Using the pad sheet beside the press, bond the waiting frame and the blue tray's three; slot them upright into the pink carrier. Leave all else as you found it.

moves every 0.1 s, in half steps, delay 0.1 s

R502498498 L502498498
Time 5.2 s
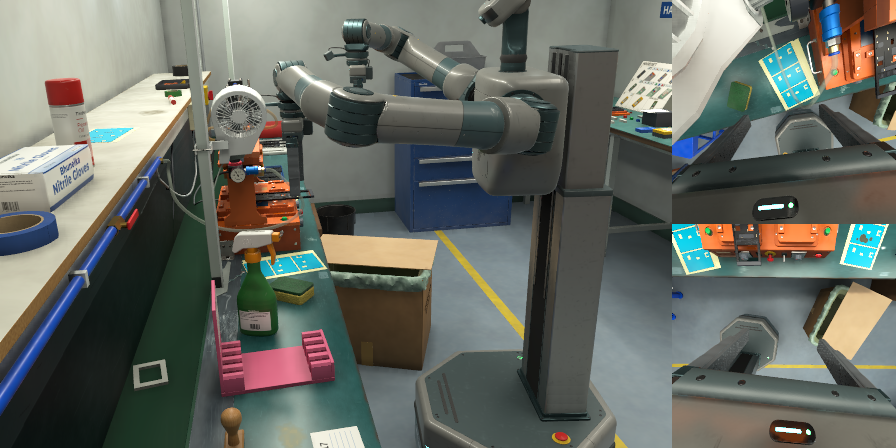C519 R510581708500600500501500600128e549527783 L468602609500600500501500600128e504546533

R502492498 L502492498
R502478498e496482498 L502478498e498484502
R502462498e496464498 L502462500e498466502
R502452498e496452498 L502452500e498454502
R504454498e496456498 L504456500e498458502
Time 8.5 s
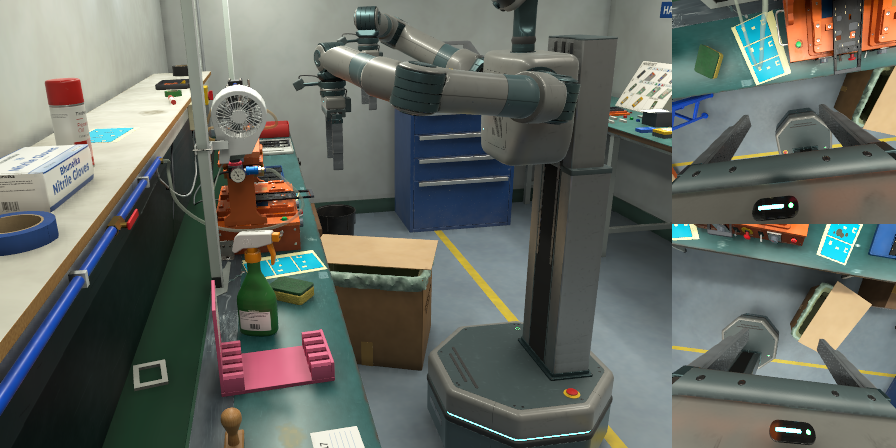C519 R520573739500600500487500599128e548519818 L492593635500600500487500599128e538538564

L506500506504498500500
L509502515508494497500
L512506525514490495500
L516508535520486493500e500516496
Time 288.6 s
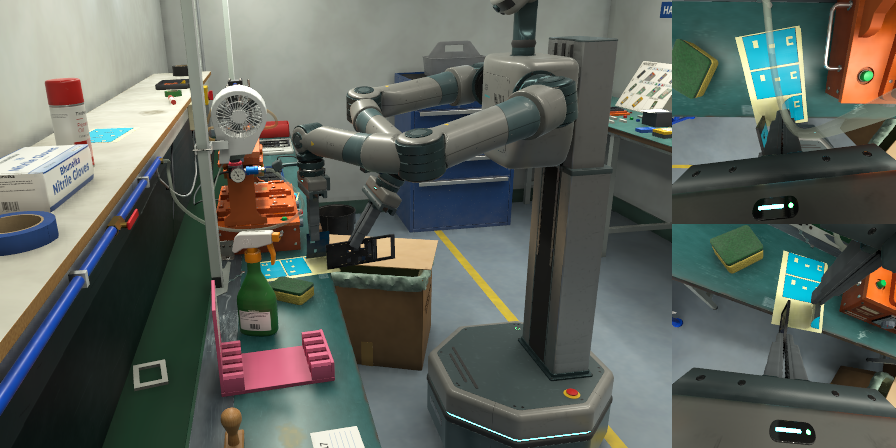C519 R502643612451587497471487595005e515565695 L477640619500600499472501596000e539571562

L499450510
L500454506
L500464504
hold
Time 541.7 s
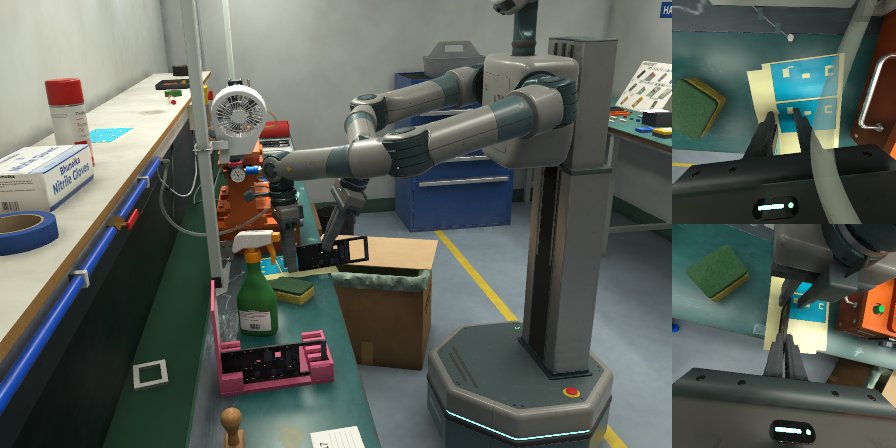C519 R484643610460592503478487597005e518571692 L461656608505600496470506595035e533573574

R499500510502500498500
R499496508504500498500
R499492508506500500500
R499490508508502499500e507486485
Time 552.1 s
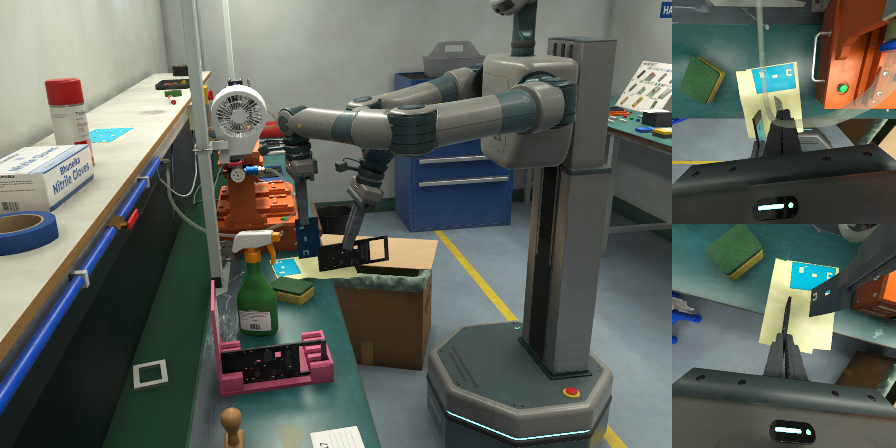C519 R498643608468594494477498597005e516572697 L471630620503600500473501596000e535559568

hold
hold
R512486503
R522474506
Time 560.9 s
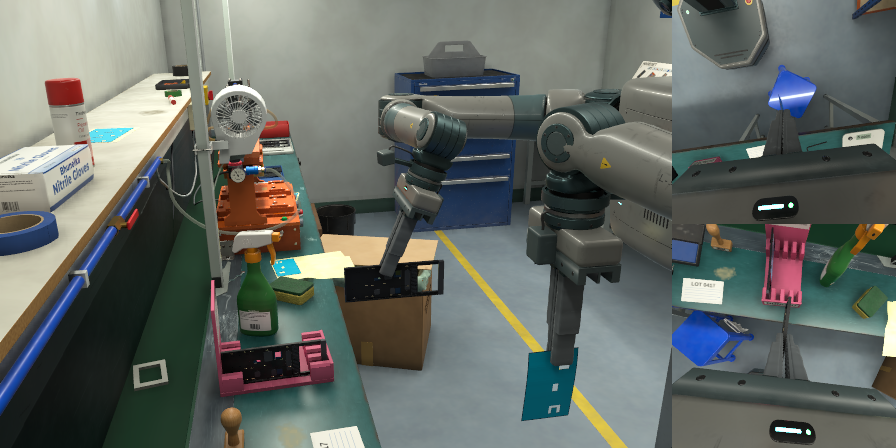C519 R515614503463593496487499599005e532556590 L560600405500600499512499401000e612551341

R465504492500498500500
R439508484500496500500
R416510478
R398512473500494502500
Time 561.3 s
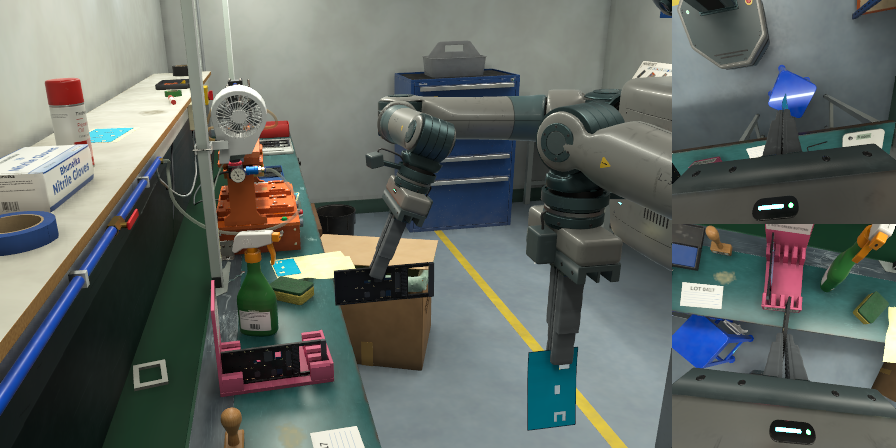C519 R509615502463593496486499599005e532557589 L560600406500600499512499401000e612551341

R388512469498494502500
R382514468498494502500e491504462
R382514468498494502500e491506457
R386512470500494502500
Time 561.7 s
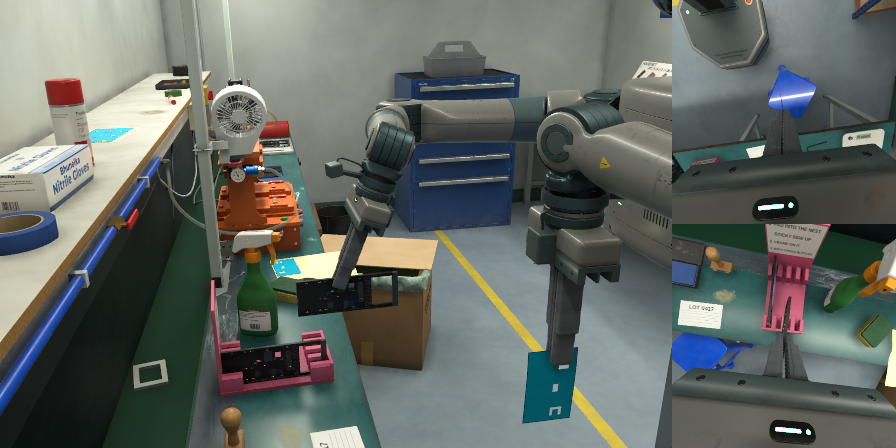C519 R491617496464593495483499599005e530558585 L560600406500600499512499401000e612551341

R396512473500494502500
R416508478
R439506484498496502500
R463502490
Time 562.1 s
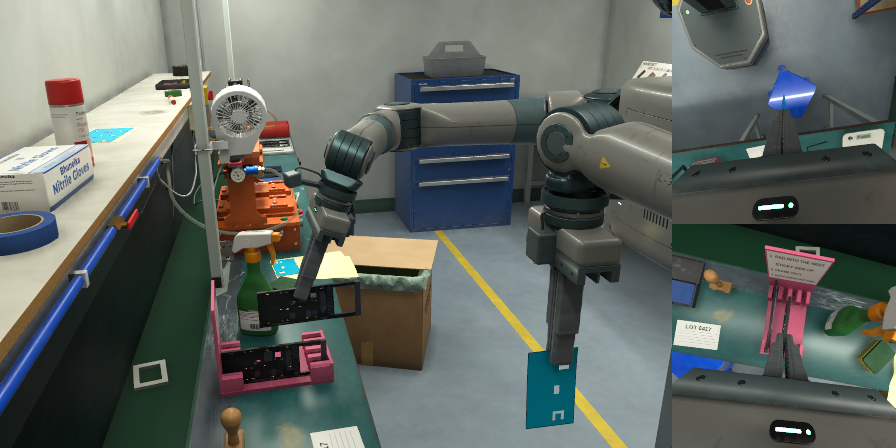C519 R474619492464593494481499598005e529559577 L560600405500600499512499401000e612550341

hold
hold
hold
hold
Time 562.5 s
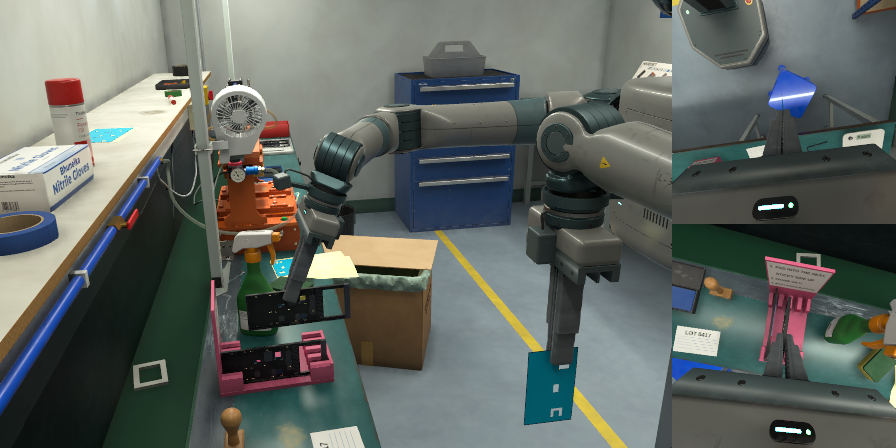C519 R471620491463593493480499598005e529560575 L560600406500600499512499401000e612550341

R484502499500502502500
R468506494500502504500
R451510491502504506500
R443512488502504506500
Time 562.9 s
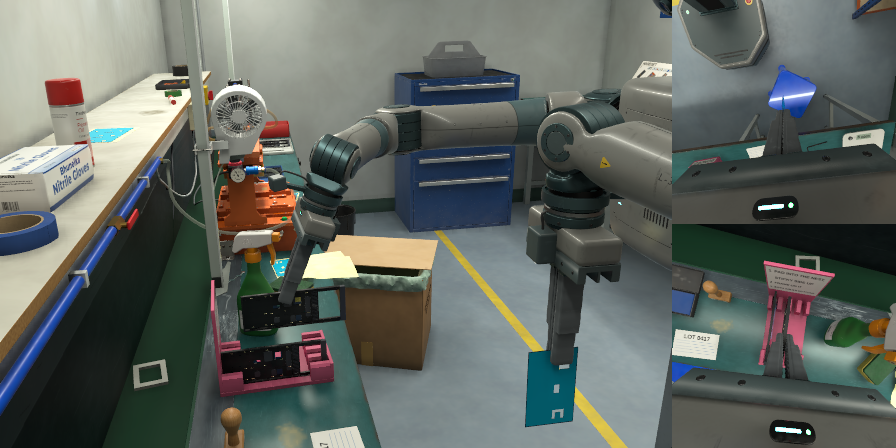C519 R468620490463593494481499598005e528560573 L560600406500600499512499401000e612550341

R445520488500504506500
R453528491500502506500e500514466
R466536494
R478540499
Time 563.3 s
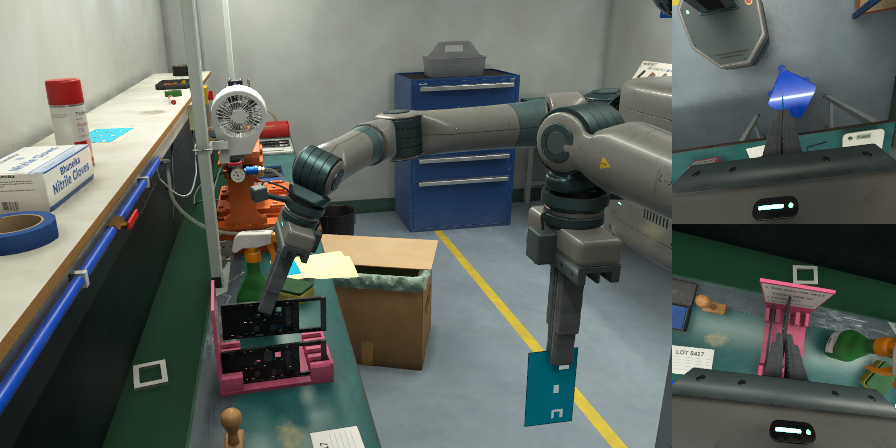C519 R459624488460592495482497598005e528562567 L560600405500600499512499401000e612550341

R490540499
R494536500
R496534500
R498532502
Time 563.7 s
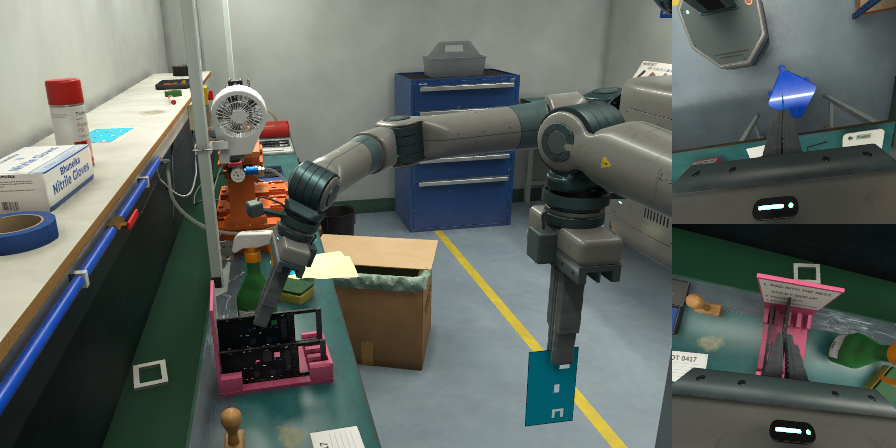C519 R458630488460591495482497598005e528565565 L560600406500600499512499401000e612550341

R498532504
R500530504
R500532504500500498500
R500532504
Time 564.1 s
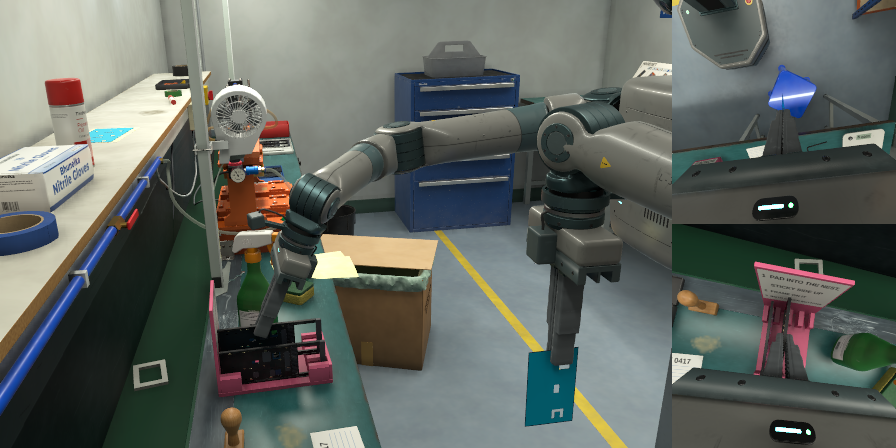C519 R457635488459591495482497598005e528568565 L560600405500600499512499401000e612550341

R500532504502500496500
R500528504
R500520504
hold
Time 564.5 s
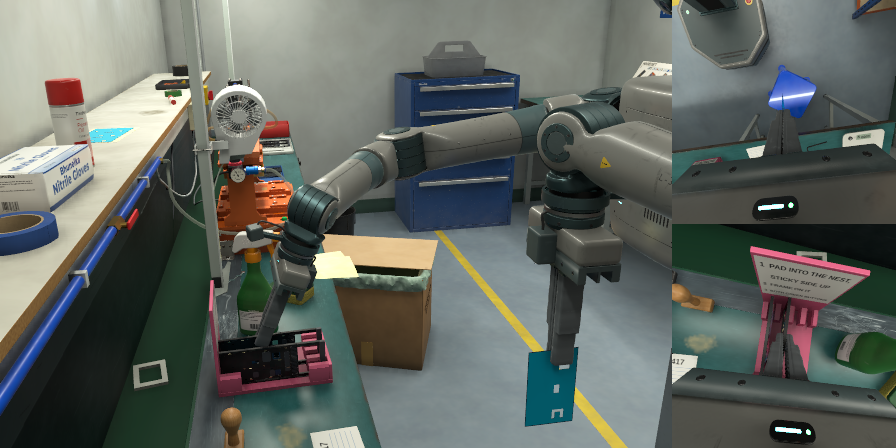C519 R457641488461592496482497598005e529571563 L560600405500600499512499401000e612550341

hold
hold
hold
R500500504500502500510
R500500504500502500509
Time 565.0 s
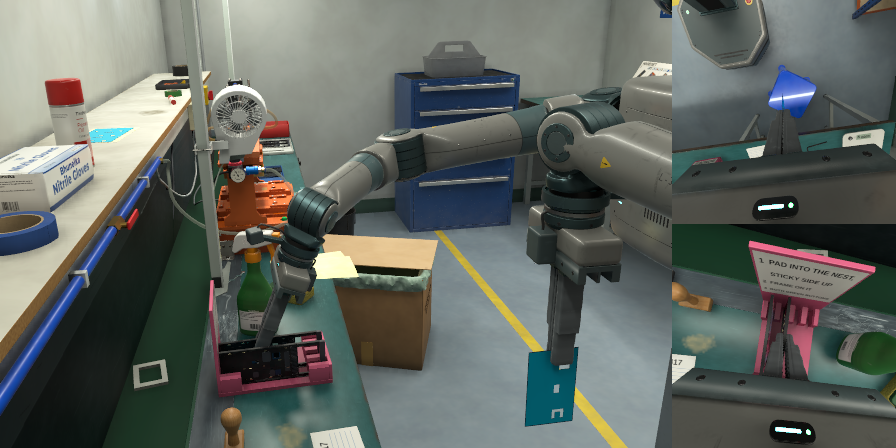C519 R457642488461592496482497598005e529572563 L560600405500600499512499401000e612550341

hold
hold
hold
hold
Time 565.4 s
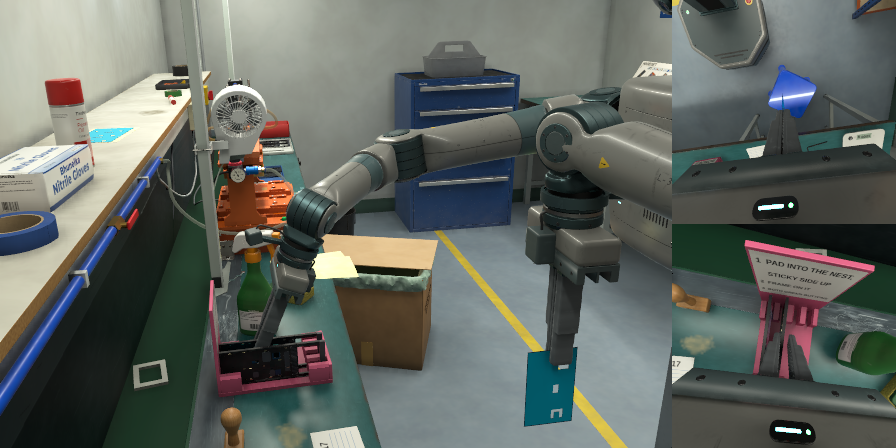C519 R457642488461592496483497598014e529572563 L560600406500600499512499401000e612550341

R502488500
R502470502e496480494
R506450502
R512434505
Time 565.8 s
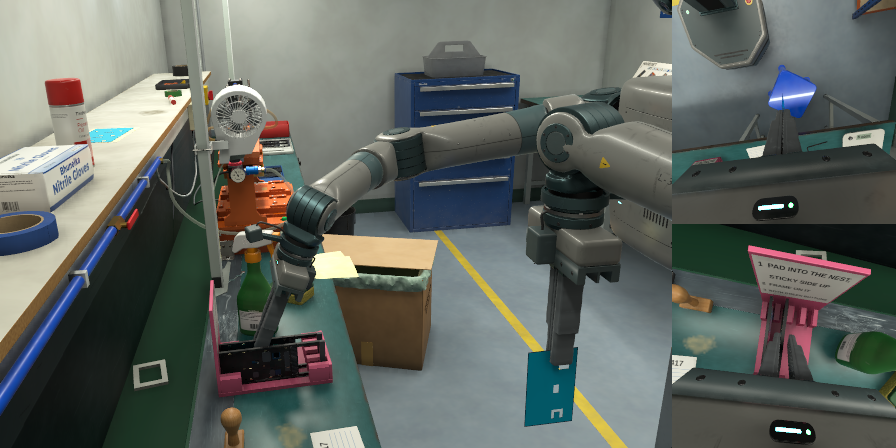C519 R457640488461592496483497598014e529571563 L560600406500600499512499401000e612550341

R537434510
R573446519498502500500
R606462527e505484572
R628472531498502502500e507488578
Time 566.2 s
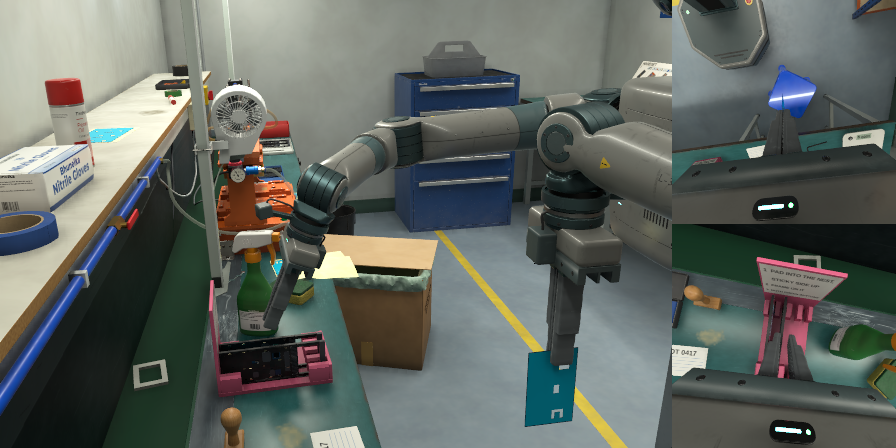C519 R464630489461592496483498599014e528566567 L560600405500600499512499401000e612550341

R637478533498504502500e509492572
R641482535498504502500e510498565
R641482537498504500500e510496555
R639484543498504500500e512500557
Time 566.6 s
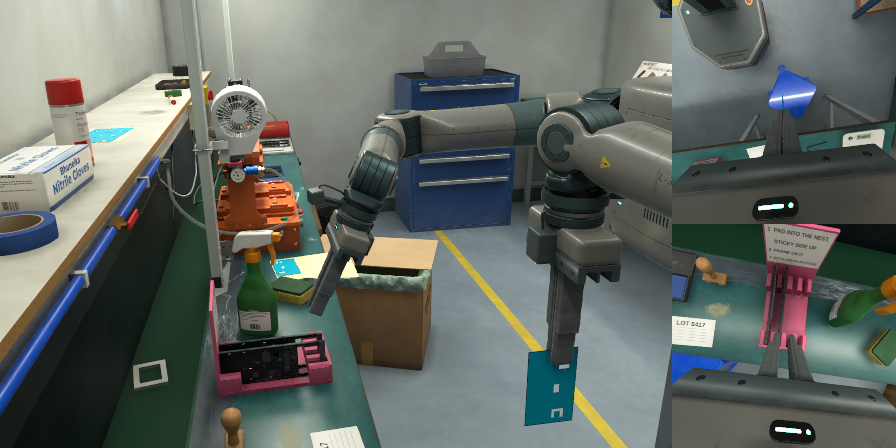C519 R485627494459591495485498599014e530564580 L560600406500600499512499401000e612550341

R630484559e514496563
R616484578
R593488602500502498500
R566490622500502496500
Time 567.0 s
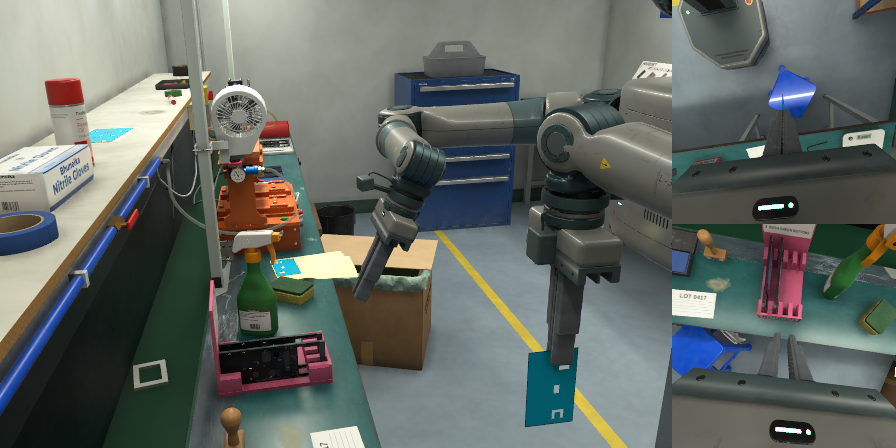C519 R505624503458591495486499599014e532563590 L560600405500600499512499401000e612551341

R543494635
R526496643500502494500e565492638
R518496645502500494503e576490639
R512494646502500494500e583486633
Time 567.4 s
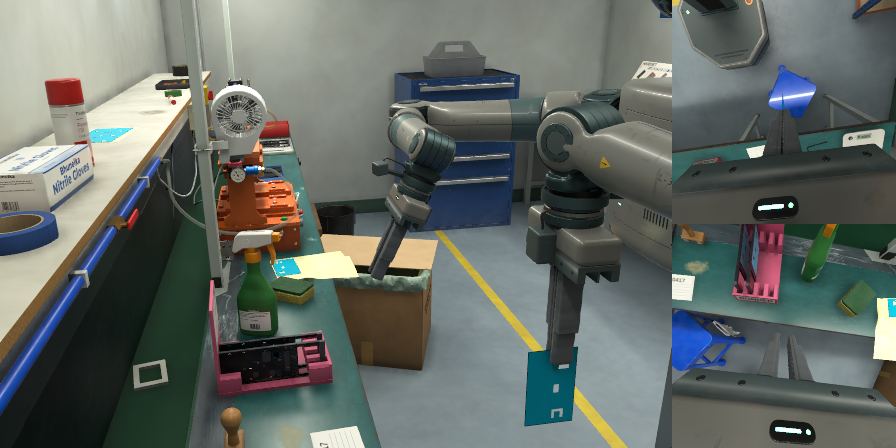C519 R512623524459591495487500599015e540563610 L560600406500600499512499401000e612551341

R512496646e593486632 L502498502
R510496646502502496500
R510496644502502496500
R510494644
